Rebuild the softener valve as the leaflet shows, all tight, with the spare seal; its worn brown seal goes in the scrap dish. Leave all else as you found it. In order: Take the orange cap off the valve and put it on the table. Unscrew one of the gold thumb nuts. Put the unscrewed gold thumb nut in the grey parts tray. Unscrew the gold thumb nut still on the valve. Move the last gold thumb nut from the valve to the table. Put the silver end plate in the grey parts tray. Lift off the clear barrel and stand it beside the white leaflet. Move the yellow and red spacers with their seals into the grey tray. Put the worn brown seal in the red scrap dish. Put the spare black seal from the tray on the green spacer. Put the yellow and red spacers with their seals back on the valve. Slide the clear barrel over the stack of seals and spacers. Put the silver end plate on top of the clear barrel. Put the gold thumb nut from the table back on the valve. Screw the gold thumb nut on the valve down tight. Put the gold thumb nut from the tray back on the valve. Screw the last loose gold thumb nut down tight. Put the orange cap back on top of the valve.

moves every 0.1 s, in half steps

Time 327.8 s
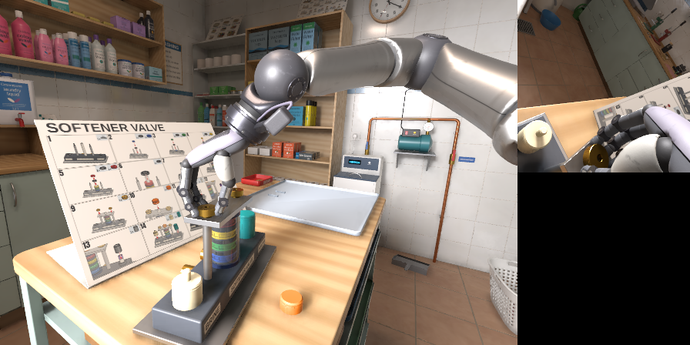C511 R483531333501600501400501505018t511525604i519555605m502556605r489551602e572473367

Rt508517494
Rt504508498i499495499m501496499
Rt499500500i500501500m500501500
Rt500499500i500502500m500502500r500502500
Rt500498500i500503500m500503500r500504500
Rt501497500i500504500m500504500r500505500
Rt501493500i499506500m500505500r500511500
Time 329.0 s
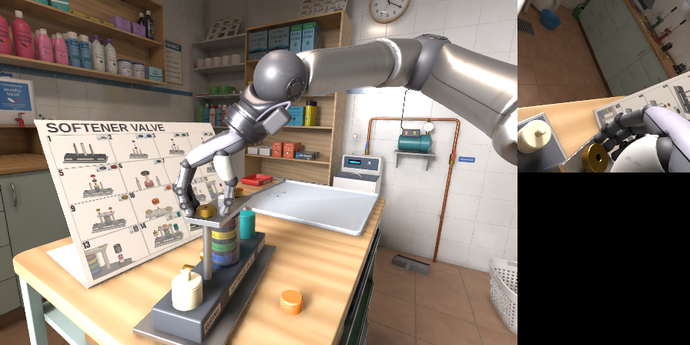C511 R483531334501600500400501506035t512516604i518563605m503565605r489563602e572473367

R500478498t500498500i500501500m501502500r500501500e506502501
R504456498498496500500t501493500i500507500m500505500r500506500
R512436497498492502500
R532436495498478502500m499503500
R556456495500464500500t500498500
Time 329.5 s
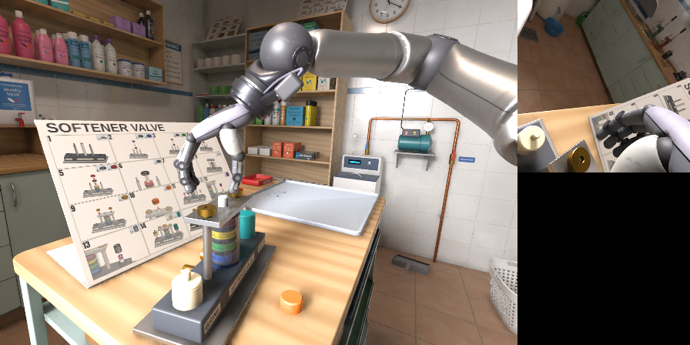C511 R486522333500600499400500499047t513510604i518569605m503569605r489569602e576473367

R586498494500444500500
R610540492500428500500
R618574492500422500500
R614592490500424500500
R591598490500438498500
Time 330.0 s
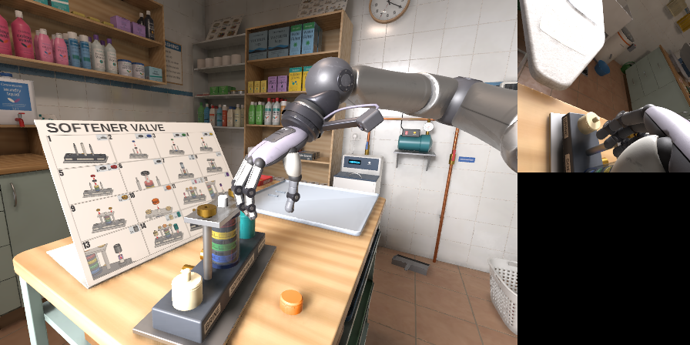C511 R508532332500600500412500452047t513509604i518569605m503569605r489569602e594489372

R566600492500456498500
R540600494500474498500
R520600496
R508588497500494500500
R502568498
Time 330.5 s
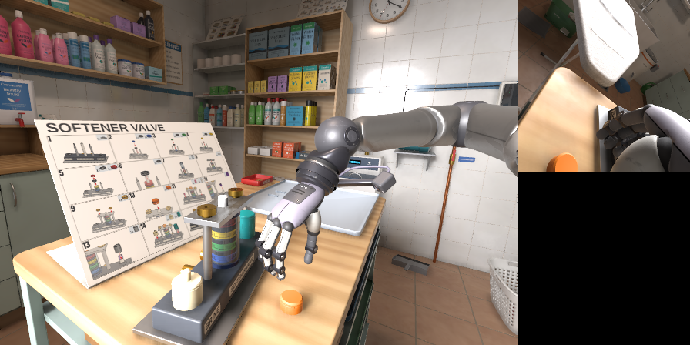C511 R515552332500600499421500439047t513509604i518569605m503569605r489569602e601499373

R500544498
hold
R498508498
hold
hold
R500502498
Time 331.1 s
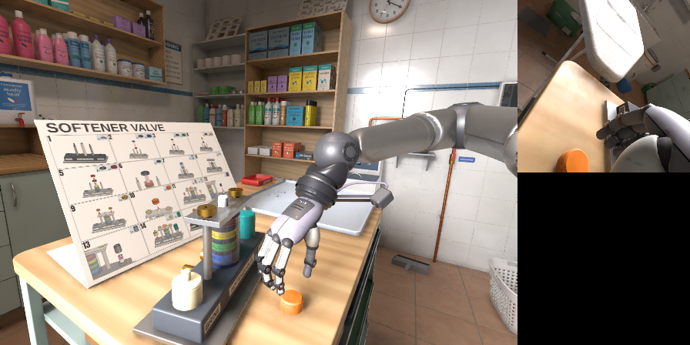C511 R515556332500600500421500438047t513509604i518569605m503569605r489569602e600500373

R500510498
R500522498
R500534500
R500542500
R500538500
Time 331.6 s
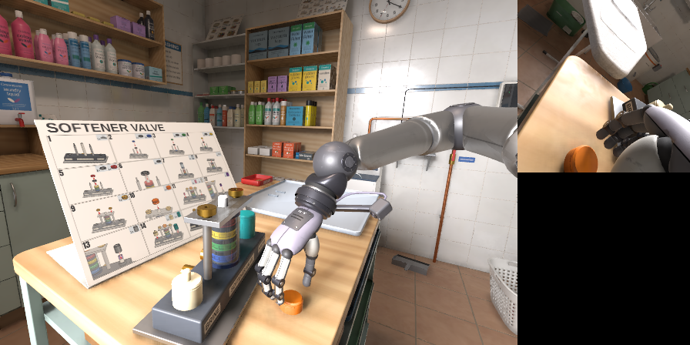C511 R515561332500600500421500438047t513509604i518569605m503569605r489569602e599500373

R500532498
hold
hold
R500502498
Rt500505500i500496500m500496500r500496500
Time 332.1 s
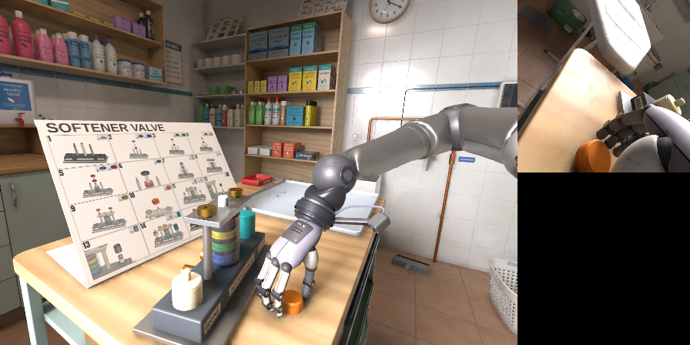C511 R515565332500600500421500438047t513509604i518569605m503569605r489569602e598501374

Rt500506500i500495500m500495500r500495500
Ri500495500m500495500r500495500
Rt500504500i500495500m500495500r500494500
Rt500504500i500495500m500495500r500494500
Ri500495500m500495500r500494500
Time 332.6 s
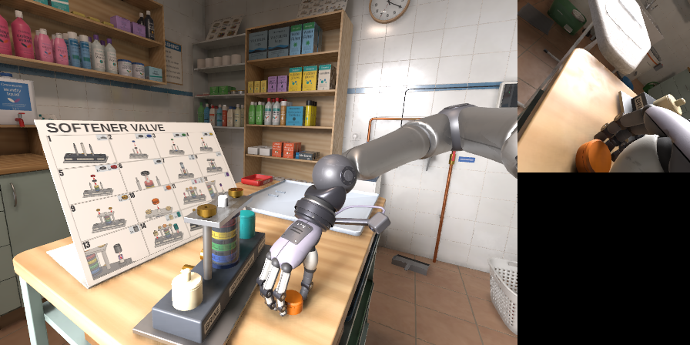C511 R515565332500600500421500438033t513516604i518562605m503562605r489561603e598501374

Rt500504500i500496500m500495500r500494500
Rt500504500i500496500m500495500r500494500
Rt500501500i499500500m501500500r500497500
Rt500507498i500497499m500499499
Rt501514497i500494499m500497499
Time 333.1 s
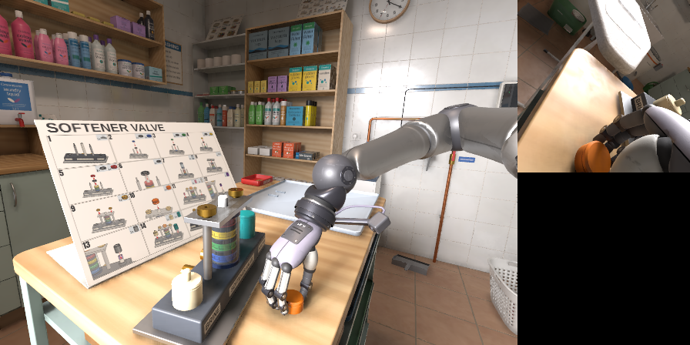C511 R515565332500600500421500438029t513517605i517560605m504560605r489554603e598501374

Rt501517496i500491498m500495498
hold
Rt501516496i499489497m500492498r500498500
hold
hold
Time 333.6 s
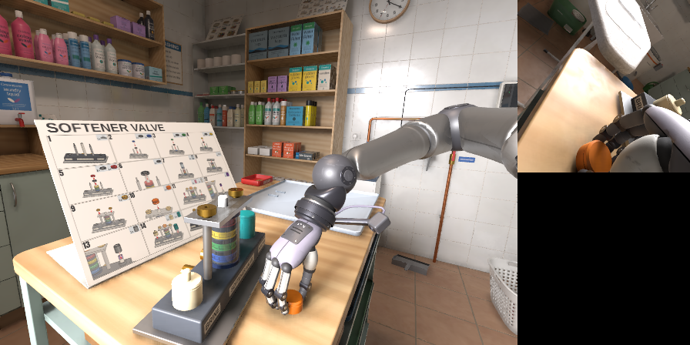C511 R515565332500600500421500438027t513520604i518559605m503559605r489554603e598501374

R500486498m501493498
R498470498
R498442498
R498422498500502500500
R492406503500508500500
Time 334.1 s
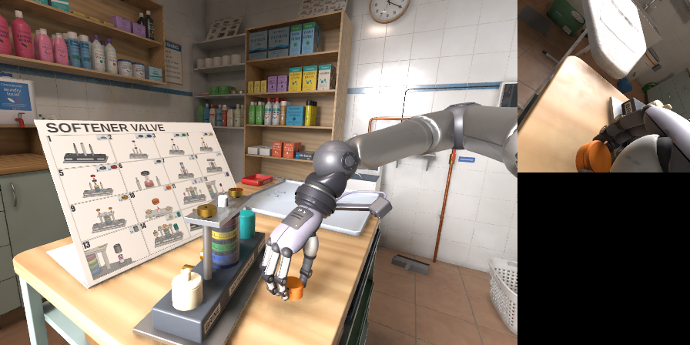C511 R515558332500600500421500439027t513520604i518559605m503559605r489553603e599500373

R481402508500520500500e506484497
R461400517502536500500e486470499
R444398525500554498500e470458501
R427398535500572500500
R415398542500586500500
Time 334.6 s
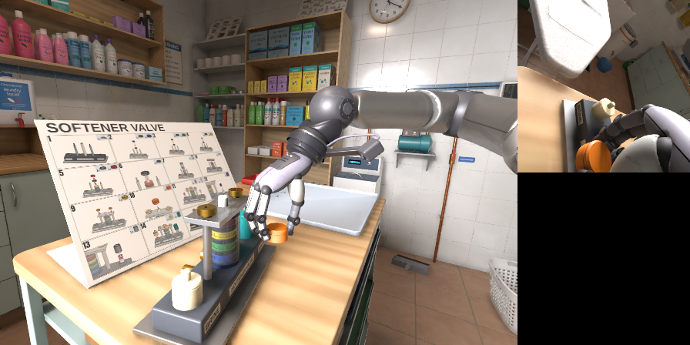C511 R507538336501600500407501462027t513520604i518559605m503559605r489553603e596493373

R410402544502592500500
R409410542502590500500
R421438537500578502500
R438468530500562502500
R460500520500542502500e459478490
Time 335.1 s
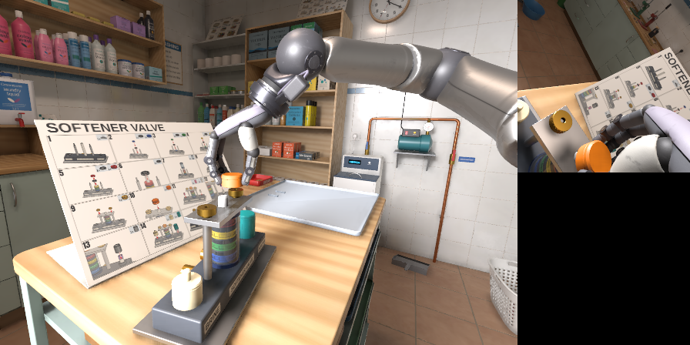C511 R490522345501600499402501520027t513520604i518559605m503559605r489553603e582477369

R479518510502524502500
R490520503
R496512498500504500500
R498504498500502500500
hold
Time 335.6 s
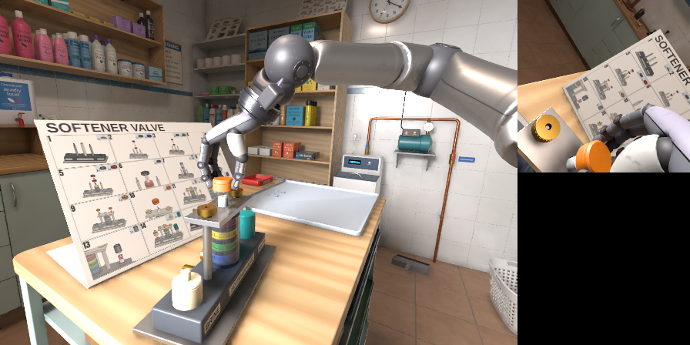C511 R487525346500600500405501531027t513520604i518559605m503559605r489553603e579476369

R500500498
hold
R502502496t501524493i500486497m500491497
R502508496t501526491i500484496m500490497
R502514496t501527490m500489496
R502520496t502527490i499483495
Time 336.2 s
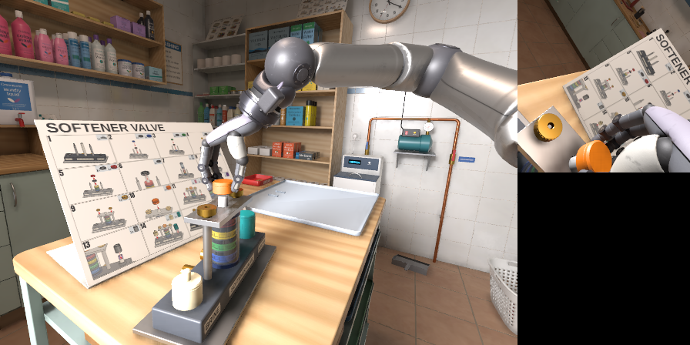C511 R487526346500600500405500531026t512520604i519558605m503559606r489553603e579476369

R500522498
R500522498
R500520498
R500520498
R500516498
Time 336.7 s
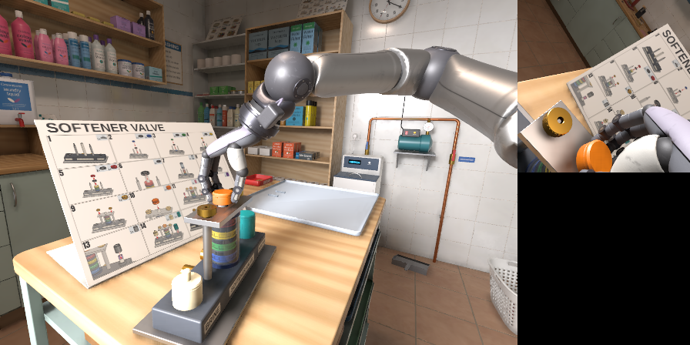C511 R487530346500600500405500531025t512521604i519558605m502559605r489553603e578477369

R500518498
R500520500
hold
R500514500
R500506500t504527491
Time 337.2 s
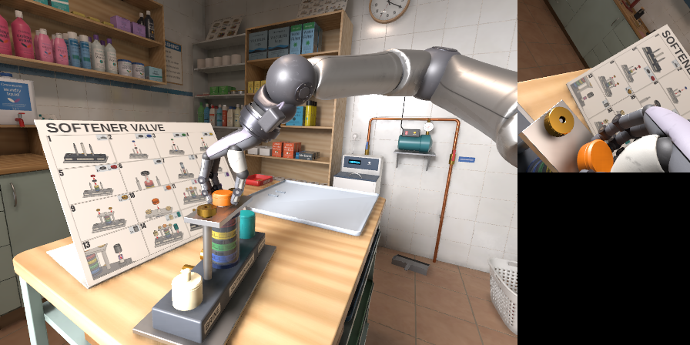C511 R487531346499600500405499531025t512521604i519558605m502559605r489553603e578478369

R500500500
R500494500
R500492500
hold
hold
hold
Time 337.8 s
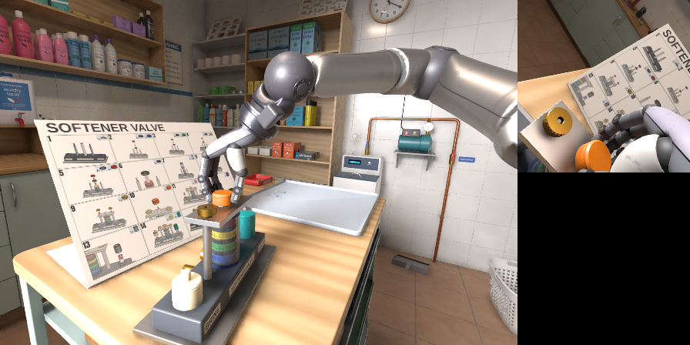C511 R487530346500600500405500531025t513520604i519558605m502559605r489553603e578477369

R505482488500502500500t502514497i499491498m501494499
R510468475500506500500t499500500i500499500m500499500
R518444452500510502500t500498500i500501500m500501500r500502500e501474488
R530420427502514502500t501496500i500502500m500501499r500503500e500460480
R542408402502518500500t501495500i500503499m500499498r500503499
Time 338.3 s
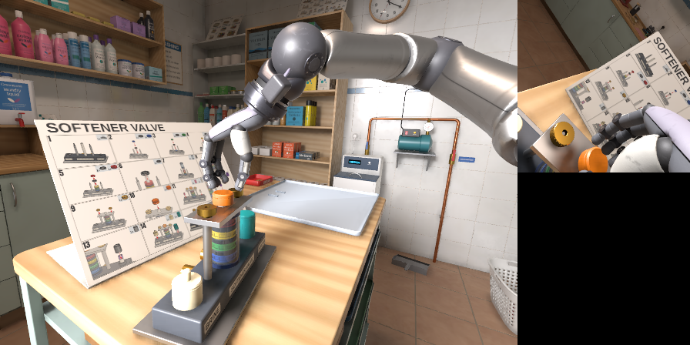C511 R490521339500600500407500537030t513518605i519561606m502562606r489555603e578474368

R543408396502522500500t500491500i500508500m500507500r500513500
R539412400500522500500t500485500i499515500m501515500r500521500
R536420410500520500500t500479500i499521500m501522500r501521501
R530438429500516498500t500478498i499521498m501521499r501521500
R520458448500510498500r500514499
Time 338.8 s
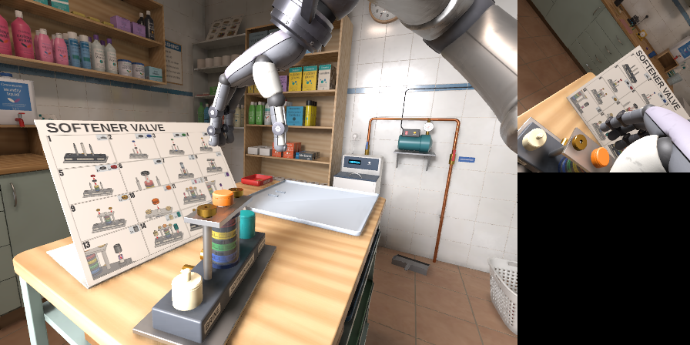C511 R498505321500600500413500549078t512494604i518585605m503586605r490582603e577460358

R509478469500506498500r500511499
R503490486t500497500m500502500
hold
hold
hold
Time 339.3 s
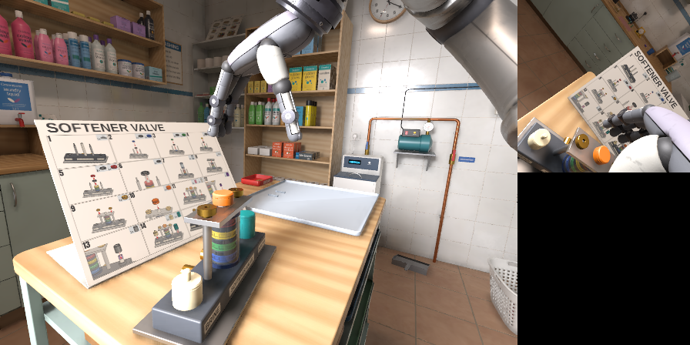C511 R499503318500600500414500551081t512489603i518589604m503590605r490590602e577457355

hold
hold
hold
hold
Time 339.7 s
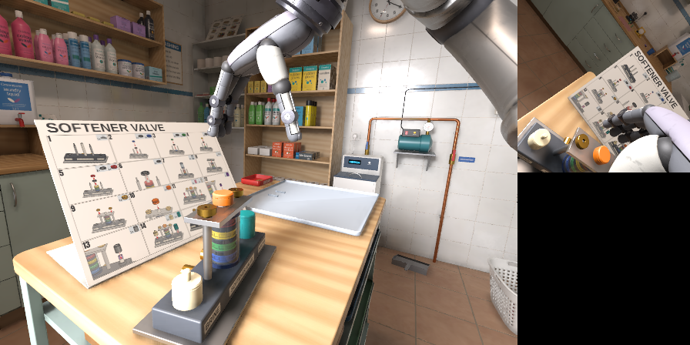C511 R499503318500600500414500551081t512490603i518589604m503590605r490590602e577458355

hold
hold
hold
hold
hold
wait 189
done
